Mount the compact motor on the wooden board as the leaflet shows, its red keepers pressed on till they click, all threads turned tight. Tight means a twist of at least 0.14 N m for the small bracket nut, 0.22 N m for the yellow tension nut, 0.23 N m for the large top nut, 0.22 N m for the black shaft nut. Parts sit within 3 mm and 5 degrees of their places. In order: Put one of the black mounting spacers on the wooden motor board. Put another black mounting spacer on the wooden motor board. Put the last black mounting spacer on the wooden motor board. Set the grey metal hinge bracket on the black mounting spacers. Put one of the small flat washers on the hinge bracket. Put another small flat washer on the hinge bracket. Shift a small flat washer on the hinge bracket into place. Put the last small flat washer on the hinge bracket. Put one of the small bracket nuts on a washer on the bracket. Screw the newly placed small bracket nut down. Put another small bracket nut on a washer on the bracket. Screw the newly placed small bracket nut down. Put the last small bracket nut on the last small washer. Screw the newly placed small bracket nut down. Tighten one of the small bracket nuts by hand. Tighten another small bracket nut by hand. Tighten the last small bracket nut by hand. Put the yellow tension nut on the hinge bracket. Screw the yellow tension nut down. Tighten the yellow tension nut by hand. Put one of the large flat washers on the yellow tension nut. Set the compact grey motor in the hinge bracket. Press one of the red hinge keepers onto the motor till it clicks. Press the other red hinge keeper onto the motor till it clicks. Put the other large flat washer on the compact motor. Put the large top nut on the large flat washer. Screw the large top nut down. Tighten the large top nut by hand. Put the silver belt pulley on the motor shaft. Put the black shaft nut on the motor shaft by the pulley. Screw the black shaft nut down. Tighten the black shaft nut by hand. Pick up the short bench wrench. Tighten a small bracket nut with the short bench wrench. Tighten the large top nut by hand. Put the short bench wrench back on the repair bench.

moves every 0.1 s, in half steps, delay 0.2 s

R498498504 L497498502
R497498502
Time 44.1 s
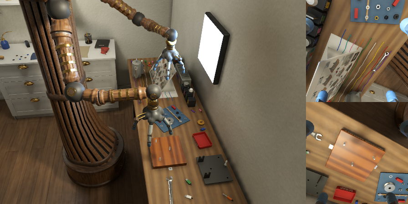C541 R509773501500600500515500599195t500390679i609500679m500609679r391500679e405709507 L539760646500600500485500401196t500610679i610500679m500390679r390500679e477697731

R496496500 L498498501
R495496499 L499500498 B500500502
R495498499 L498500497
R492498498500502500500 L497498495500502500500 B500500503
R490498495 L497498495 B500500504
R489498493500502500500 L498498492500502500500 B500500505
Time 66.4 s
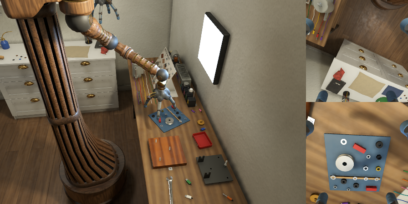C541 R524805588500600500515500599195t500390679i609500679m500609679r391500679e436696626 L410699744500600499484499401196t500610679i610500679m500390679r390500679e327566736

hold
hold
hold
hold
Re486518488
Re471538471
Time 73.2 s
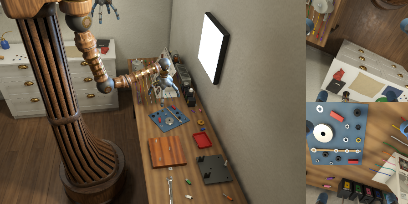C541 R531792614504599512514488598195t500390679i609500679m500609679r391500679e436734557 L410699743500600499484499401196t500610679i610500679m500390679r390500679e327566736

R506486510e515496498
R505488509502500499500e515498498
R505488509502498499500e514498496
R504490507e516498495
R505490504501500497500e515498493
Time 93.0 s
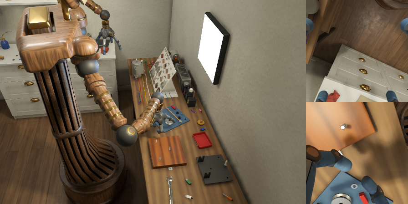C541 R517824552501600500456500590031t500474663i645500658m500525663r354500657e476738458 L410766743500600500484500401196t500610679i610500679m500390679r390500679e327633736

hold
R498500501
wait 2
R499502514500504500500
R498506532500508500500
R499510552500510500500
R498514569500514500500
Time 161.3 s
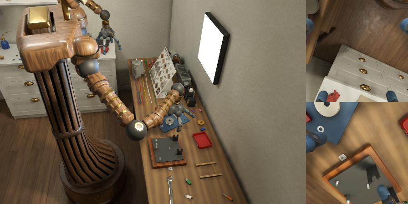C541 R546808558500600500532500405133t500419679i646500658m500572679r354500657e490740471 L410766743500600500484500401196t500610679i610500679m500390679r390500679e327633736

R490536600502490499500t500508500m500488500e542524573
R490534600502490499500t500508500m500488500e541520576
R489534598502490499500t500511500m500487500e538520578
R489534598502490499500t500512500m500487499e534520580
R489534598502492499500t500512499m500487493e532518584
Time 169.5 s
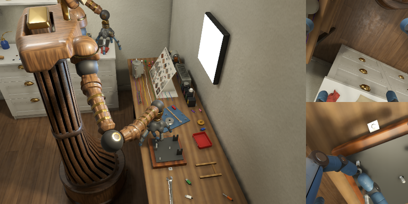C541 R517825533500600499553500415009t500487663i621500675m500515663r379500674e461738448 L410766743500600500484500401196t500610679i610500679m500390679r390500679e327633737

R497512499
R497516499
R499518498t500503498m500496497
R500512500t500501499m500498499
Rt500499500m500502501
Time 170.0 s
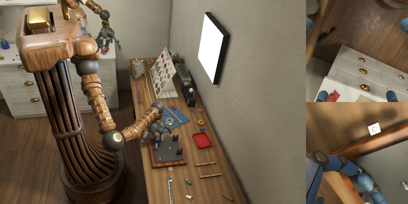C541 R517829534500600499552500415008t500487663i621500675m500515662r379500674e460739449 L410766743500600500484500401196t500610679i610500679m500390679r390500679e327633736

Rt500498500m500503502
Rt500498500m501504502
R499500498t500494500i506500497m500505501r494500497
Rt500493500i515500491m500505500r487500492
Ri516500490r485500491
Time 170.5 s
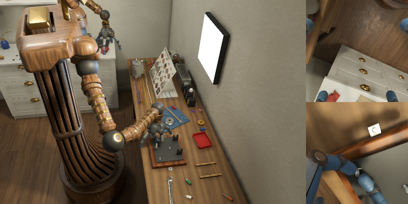C541 R517830534500600499552500415013t500485663i621500675m500517663r379500674e460740449 L410766743500600500484500401196t500610679i610500679m500390679r390500679e327633737

Ri513500491m500502500r486500491
Ri509500492r490500493
Ri506500495r491500493
Ri505500496
hold
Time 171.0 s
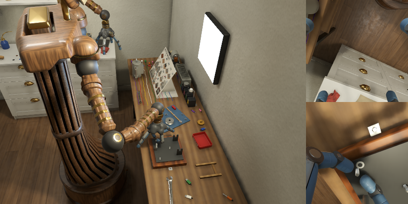C541 R517830534500600499552500415024t500478663i640500663m500521663r358500661e460740449 L410766743500600500484500401196t500610679i610500679m500390679r390500679e327633737

Ri504500496
Rr499500499
R497496499i504500496
R498484501i503500497
R501472506
R511478530e533498515
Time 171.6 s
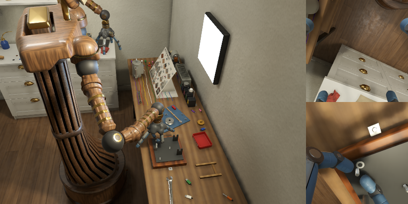C541 R517830534500600500552500415024t500478663i642500661m500521663r354500658e460740449 L410766743500600500484500401196t500610679i610500679m500390679r390500679e327633737

R521490558i503500497e557510536
R527500579e570524554
R532506591i503500497e574530565
R534508594i503500497e573528570
R531506593i506500494e569526575
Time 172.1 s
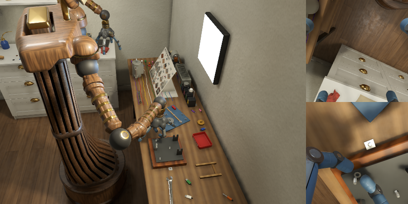C541 R522826548500600500552500415024t500478663i640500663m500521663r354500658e475743460 L410766743500600500484500401196t500610679i610500679m500390679r390500679e327633737

R531506593e565522575
R533506592e562520579
R533506592e559516581
R533508592e554514582
R533508592e549510585
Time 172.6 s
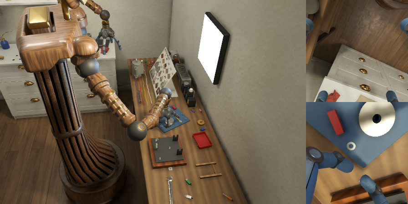C541 R532828574499600499552499415024t500478663i640500663m500521663r354500658e493749482 L410766743500600500484500401196t500610679i610500679m500390679r390500679e327633736

R534506591e546508587
R534506591e544504588
R531506589e538502587
R528504581e532498579
R525504569e525496569
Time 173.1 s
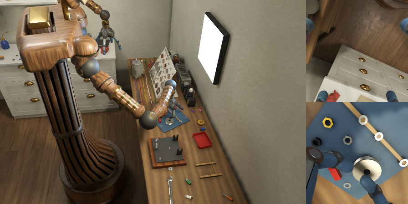C541 R541831600499600499552499415024t500478663i640500663m500521663r354500658e506751506 L410767743500600500484500401196t500610679i610500679m500390679r390500679e327633736

R520504549e517498551
R513500529e511498533
R506500513
hold
hold
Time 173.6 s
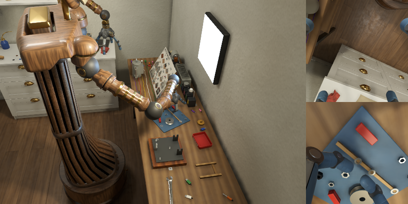C541 R546832615499600499552499415024t500478663i640500663m500521663r354500658e510750519 L410767743500600499484499401196t500610679i610500679m500390679r390500679e327633736

hold
R501510497501502502500
R501520497500502504500
R501524497
R501522497
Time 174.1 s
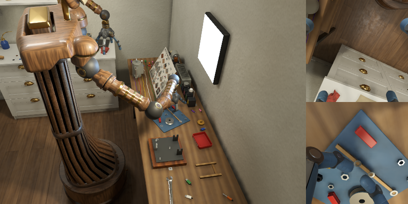C541 R547833615499600499552500415024t500478663i640500663m500521663r354500658e510750519 L410766743500600499484500401196t500610679i610500679m500390679r390500679e326633736

R500520496500500500500
R498516497
R498510497
hold
Rt500502501m500498501
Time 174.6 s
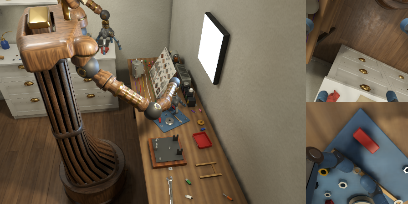C541 R547839615497600499552501414023t500478662i640500663m500521662r354500658e508753520 L410766743500600499484500401196t500610679i610500679m500390679r390500679e326633736

R499502498t500504501m500496501
Rt500504501
Rt500505500m500496500
Rt500505500m500496500
Rt500505500m500496500
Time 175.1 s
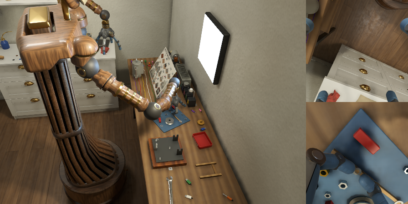C541 R547839615498600499552501414015t500483663i640500663m500517662r354500658e508753520 L410766743500600499484499401196t500610679i610500679m500390679r390500679e327633736

Rt500504501m500496501
Rt500501499i505500495m500498499r501500501
Rt500502497i502500499m500495496r507500506
Ri498500502
Rt500504498i495500503m500494497r508500506
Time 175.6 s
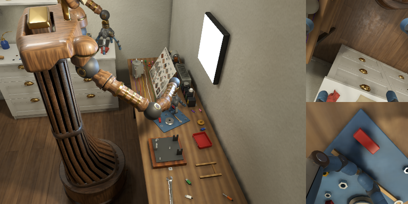C541 R547839615498600499552501414009t500486663i640500663m500515663r355500658e509753520 L410766743500600499484500401196t500610679i610500679m500390679r390500679e327633736

Ri494500505r508500506
Ri493500505r508500506
Ri492500505r508500505
Ri495500503r508500505
R498502497i496500502r507500504
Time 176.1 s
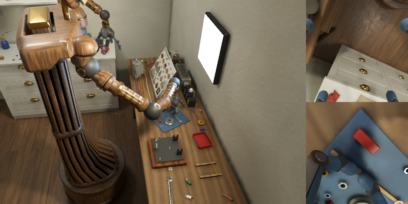C541 R547839615498600499552501414009t500486663i633500668m500515663r367500668e509753520 L410766743500600499484499401196t500610679i610500679m500390679r390500679e327633736

R498494497i495500503r507500504e507492503
R498486497
R499478498t500504497i495500502m500494496r504500502
R499472498
R500460496i497500501
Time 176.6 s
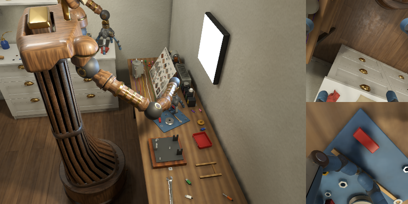C541 R547838615498600499552500414009t500486663i625500673m500515663r377500674e509752520 L410767743500600499484499401196t500610679i610500679m500390679r390500679e327633736

R498450489
R491454461500506500500e500484465
R484466430500512500500e487490436
R481474406500514500500e473500421
R479478396500516500500e463504412
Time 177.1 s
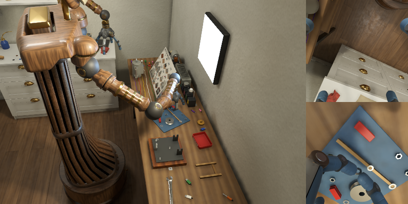C541 R546827610498600499549500413009t500486663i621500674m500515663r379500674e509748510 L410767743500600499484499401196t500610679i610500679m500390679r390500679e327633736

R478480394500518500500e456502412
R476480395498518501500e453500414
R476480395498516501500e450498418
R476480395499516503500e446496418
R478480394499518503500e441492421
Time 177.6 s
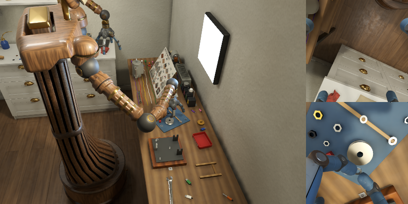C541 R541821585499600500536500407009t500486663i621500674m500515663r379500674e499749490 L410766743500600500484500401196t500610679i610500679m500390679r390500679e326633736

R477480392498518501500e438490425
R477480392498518501500e435490427
R478480394500518500500e432486431
R479480396500516500500
R477480397498516501500
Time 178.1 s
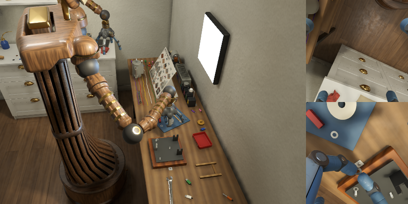C541 R534815553499600500519501402009t500486663i621500674m500515663r379500674e476747463 L410766743500600499484499401196t500610679i610500679m500390679r390500679e327633736

R477480397498518501500
R477480397498518501500e426478447
R476480395500516500500e426474451
R476480395500516500500e423478458
R477480397500518500500e424480464
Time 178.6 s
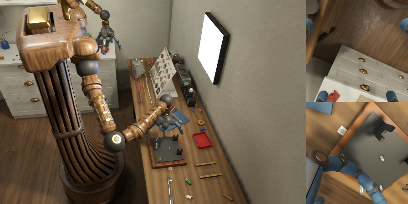C541 R528810525500600501503501400009t500486663i621500674m500515663r379500674e454742448 L410766743500600499484500401196t500610679i610500679m500390679r390500679e327633736

R478484399498518501500m498494495e427478469
R480504405498516501500e430488477
R482528420500512500500e439502488
R488554453500508500500e464512498
R495568484m501494496e489514505
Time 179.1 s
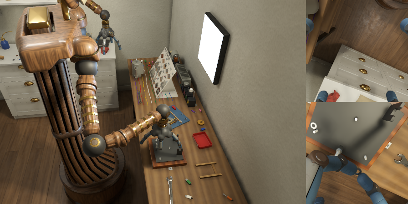C541 R522808498500600501487501401009t500486663i621500674m499515663r379500674e434739440 L410766743500600500484500401196t500610679i610500679m500390679r390500679e327634737

R499562498e500514507
R498542501e501512506
R497518499
hold
hold
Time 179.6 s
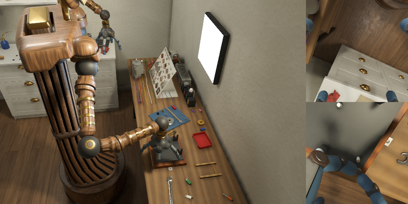C541 R522822494500600501485501401009t500486663i621500674m499515663r379500674e432742441 L410766743500600500484500401196t500610679i610500679m500390679r390500679e327633737

hold
hold
hold
R498500501
R499500503m502494496
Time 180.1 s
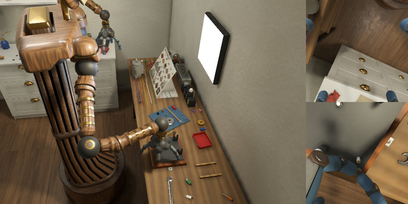C541 R521823494500600501485501401009t500486663i621500674m499515663r379500674e432742441 L410766743500600500484500401196t500610679i610500679m500390679r390500679e327633737

hold
hold
hold
R502506499
R503516498498498501500
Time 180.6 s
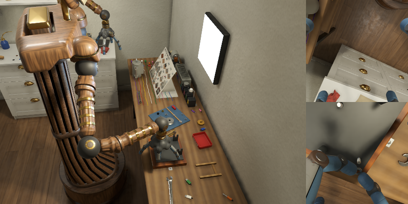C541 R522823494500600501485501401009t500486663i621500674m501515663r379500674e432742441 L410766743500600500484500401196t500610679i610500679m500390679r390500679e327633737

R503516498m498494496
R502512499
R500510500e503494498
R497512499e508484493
R497514499e509482492
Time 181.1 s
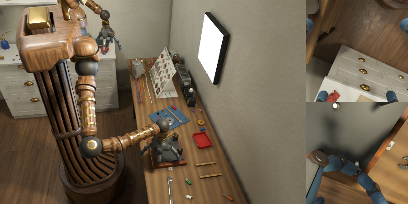C541 R523827494500600500485500401009t500486663i621500674m500515663r379500674e434743442 L410766743500600500484500401196t500610679i610500679m500390679r390500679e327633737

R498516501t500503498m500496498e509486495
R497510499t500501499m500499499e505490497
Rt500499500m500501500
Rt500498500m500502500
Rt500497500m500503500
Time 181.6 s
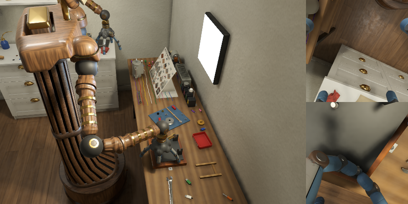C541 R523830494499600500485500401008t500487663i621500674m500514662r379500674e436739441 L410766743500600500484500401196t500610679i610500679m500390679r390500679e327633737

Rt500492500i512500493m500507500r488500493
Ri518500489r484500490
Ri519500488r484500489
Ri512500491r487500490
Ri507500494r490500493
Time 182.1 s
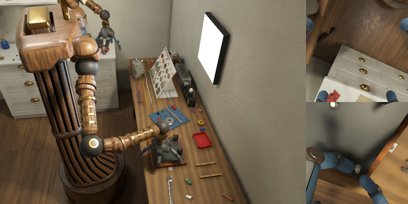C541 R522830494500600500485500401022t500479663i634500667m500521662r367500667e436739441 L410766743500600500484500401196t500610679i610500679m500390679r390500679e327633737

Ri503500497
Ri503500497r497500497
Ri503500497r499500499
hold
R500484500i503500497
R498464501
R498442501
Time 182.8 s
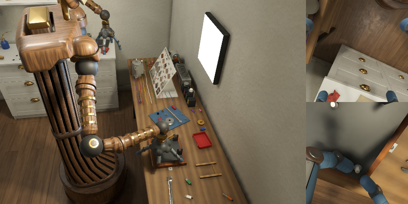C541 R522830494499600500485500401024t500478663i638500664m500522662r354500658e436739441 L410766743500600500484500401196t500610679i610500679m500390679r390500679e327633737

R498428504500498500500i506500495e505466485
R495436515500492500500e513466487
R496454528500486500500e519474493
R497474530500476500500i505500496
R495488526500468500500i505500496
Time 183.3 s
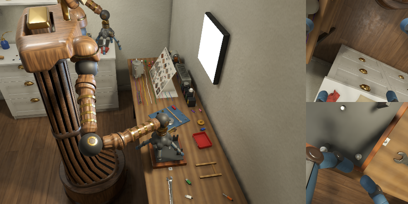C541 R522814496500600500490500401024t500478663i639500664m500522662r354500658e438732438 L410766743500600500484500401196t500610679i610500679m500390679r390500679e327633737

R494496529500464500500i505500496
R495498534500464500500i504500496
R495500538501464502500
R495502538501464502500i503500497e533488504
R495502538500466500500e530488503
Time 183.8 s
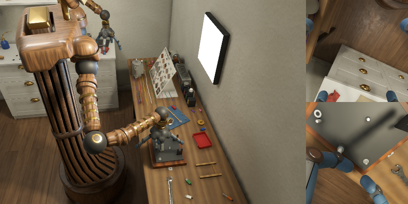C541 R521812505500600499521499402024t500478663i643500660m500522662r354500658e444729438 L410766743500600500484500401196t500610679i610500679m500390679r390500679e327633737

R495502538500466500500e531490505
R495502538502464499500i504500496e530492507
R494502541502464499500
R493500539500466500500
R495500538500466500500i503500497
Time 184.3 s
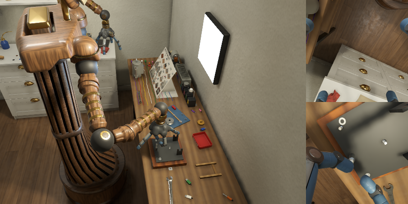C541 R521813515500600500549500413024t500478663i643500660m500522662r354500658e451726440 L410766743500600500484500401196t500610679i610500679m500390679r390500679e327633737

R495502538500464500500
R495502538500464500500
R495500538500466500500e538488512
R494502536501466502500i503500497e536490513
R495504531501464502500e533490513
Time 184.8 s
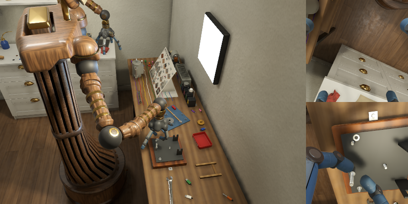C541 R520813527500600499578499437024t500478663i642500661m500522662r354500658e462724443 L410766743500600500484500401196t500610679i610500679m500390679r390500679e327633737

R496508524502468499500e523496512
R496530521502480499500i503500497e517512513
R495550519500492500500e516528518
R497550511500498500500e509528515
R499536503i503500497
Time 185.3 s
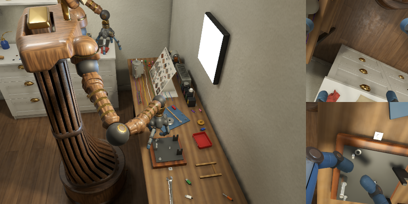C541 R519819534500600500592500460024t500478663i641500662m500522662r354500658e469726447 L410766743500600500484500401196t500610679i610500679m500390679r390500679e327633736

R497518499
Ri506500495
hold
Ri505500496
R500500500i503500497
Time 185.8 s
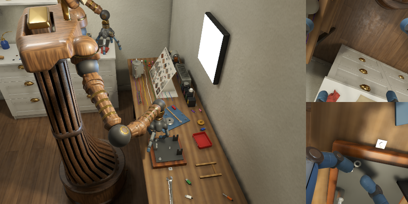C541 R519825536500600500592500460024t500478663i641500662m500522662r354500658e469728448 L410766743500600500484500401196t500610679i610500679m500390679r390500679e327633736

R502510499
R501522497
R498524497
R499522498
R499520498
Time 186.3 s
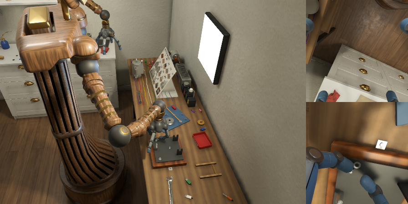C541 R519829535500600500592500460024t500478663i646500658m500522662r354500658e468730449 L410766743500600500484500401196t500610679i610500679m500390679r390500679e327633737

R497518499
hold
hold
R499502498t500502501m500498501
Rt500504501m500496501
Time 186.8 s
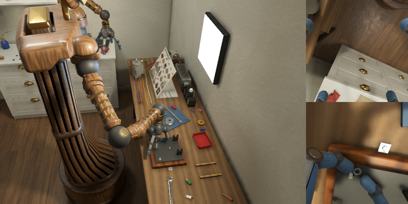C541 R519833535500600500592500460023t500479662i646500657m500522662r354500658e468732450 L410766743500600500484500401196t500610679i610500679m500390679r390500679e327633737

Rt500504501
Rt500504501m500496501
Rt500504500m500496500
Rt500504500m500496500
Rt500504501m500496501
Rt500499500m500500501
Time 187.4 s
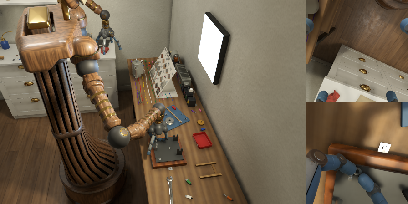C541 R519833535500600500592500460011t500485662i646500657m500516662r354500658e468732450 L410766743500600500484500401196t500610679i610500679m500390679r390500679e327633737

Rt500501499i497500502m500497498r502500502
Rt500502497i493500506m500496496r508500506
Ri492500506
Rt500503498i492500506r508500506
Ri492500506r508500506
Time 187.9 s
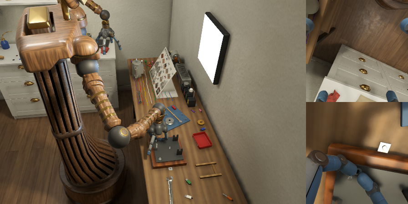C541 R519833535500600500592500460008t500486662i642500661m500514662r359500662e468732450 L410766743500600500484500401196t500610679i610500679m500390679r390500679e327633737

Ri492500505r508500505
Ri492500505r508500505
R497500499i492500505r508500505
R497494499
R499486498i494500504r505500503
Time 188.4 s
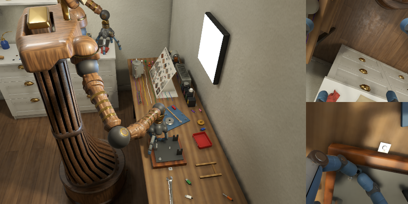C541 R519833535500600500592500460008t500487662i629500669m500515662r371500669e468733450 L410766743500600500484500401196t500610679i610500679m500390679r390500679e327633737

R499480498i495500503r505500503
R497476499
R494470494
R492466486e493474485
R488472479
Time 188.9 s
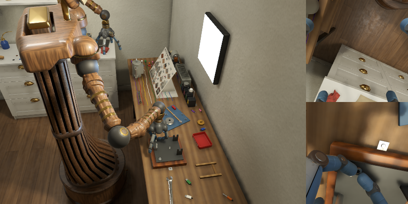C541 R519829535500600500592500460008t500487662i622500674m500515662r378500674e468731449 L410766743500600500484500401196t500610679i610500679m500390679r390500679e327633736

R485480479
R489490486
hold
hold
hold
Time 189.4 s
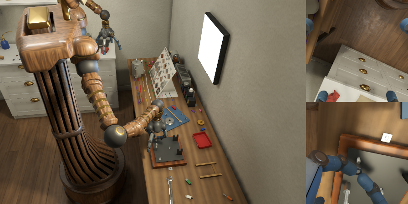C541 R516823531500600500592500460008t500487662i621500674m500515662r379500675e464726445 L410766743500600500484500401196t500610679i610500679m500390679r390500679e327633736

R499510503
R499522505
R500524504
R502518503
R499514503
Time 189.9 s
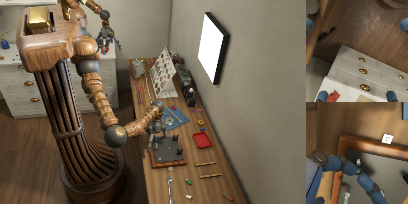C541 R516826532500600500592500460008t500487662i621500674m500515662r379500675e465728446 L410766743500600500484500401196t500610679i610500679m500390679r390500679e327633736

R498512501
R497510499
R499510498
R499514498
R497518499m500497498
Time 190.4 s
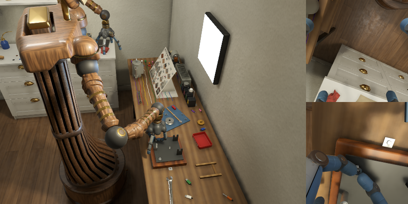C541 R517830532500600500592500460008t500487662i621500674m500515662r379500675e465730447 L410766743500600500484500401196t500610679i610500679m500390679r390500679e327633736

R497512499t500501499m500499499
Rt500499500m500501500
Rt500498500
Rt500497500m500503500
Rt500497500m500504500
